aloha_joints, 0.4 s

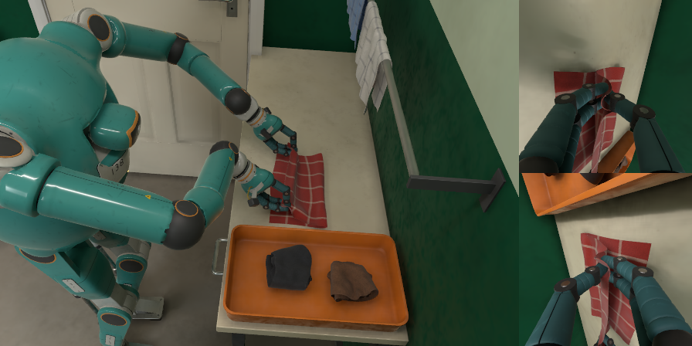R joints 79 21 -86 88 26 -76 -82, 548 36 828, 70 0 -72, -72 0 -70, 0, tips 0 -5 146, 12 1 146, -12 1 147. L joints 40 53 -45 106 21 -62 -119, 567 251 833, 71 0 -70, 70 1 71, 0, tips 0 4 146, 12 -4 146, -12 -2 147. Torso joints 482. Base. Camera 481 -742 1760, -1 69 -72, 100 5 4
[0.703, 0.932, -0.793, 1.846, 0.367, -1.076, -2.076, 0.00, 0.000, 0.004, 0.146, 0.012, -0.004, 0.146, -0.012, -0.002, 0.147, 1.376, 0.360, -1.502, 1.528, 0.461, -1.326, -1.439, 0.00, 0.000, -0.005, 0.146, 0.012, 0.001, 0.146, -0.012, 0.001, 0.147, 0.482, 0.000, 0.000, 0.000]

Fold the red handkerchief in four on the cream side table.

[0.652, 0.926, -0.808, 1.859, 0.306, -1.054, -2.044, 0.00, 0.000, -0.020, 0.132, 0.012, 0.012, 0.138, -0.012, 0.017, 0.137, 1.337, 0.346, -1.531, 1.546, 0.414, -1.340, -1.397, 0.00, 0.000, 0.019, 0.132, 0.012, -0.015, 0.137, -0.012, -0.017, 0.137, 0.482, 0.000, 0.000, 0.000]
